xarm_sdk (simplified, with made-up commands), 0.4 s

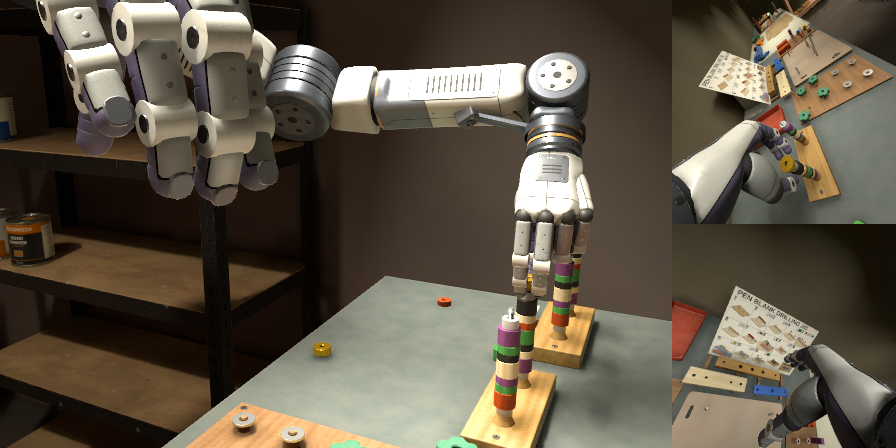R 634 53 355, 0 0 -100, 100 0 0, 96, tips 15 -12 123, 21 106 124, 4 106 125, -13 107 122, -28 104 102. L 539 541 151, -1 1 -100, -49 87 1, 30, tips 16 -24 124, 24 -70 126, 6 -69 125, -10 -41 58, -22 -41 53. Camera 870 -72 387, -70 67 -25, 69 72 0
right.set_servo_cartesian([633.9, 53.2, 355.0, -179.9, 0.0, 90.0])
right.set_gripper_position(850)
right.move_thumb(15.0, -12.0, 123.1)
right.move_index(21.1, 105.6, 124.2)
right.move_middle(4.0, 106.3, 125.3)
right.move_ring(-12.5, 106.7, 121.6)
right.move_little(-28.1, 104.4, 102.2)
left.set_servo_cartesian([538.7, 541.4, 151.3, 179.5, -0.2, -150.8])
left.set_gripper_position(270)
left.move_thumb(15.5, -24.4, 124.4)
left.move_index(24.0, -70.4, 125.6)
left.move_middle(5.7, -69.3, 124.8)
left.move_ring(-10.1, -40.7, 58.0)
left.move_little(-22.1, -40.5, 53.1)

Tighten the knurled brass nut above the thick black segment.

right.set_servo_cartesian([633.2, 53.1, 355.5, -180.0, 0.0, 90.0])
left.set_servo_cartesian([537.3, 539.9, 152.6, 180.1, 0.1, -100.0])
left.set_gripper_position(266)
left.move_thumb(15.8, -24.5, 124.4)
left.move_index(23.4, -70.1, 125.0)
left.move_middle(5.8, -69.1, 125.0)
left.move_ring(-10.1, -41.3, 64.9)
left.move_little(-21.8, -39.9, 57.9)
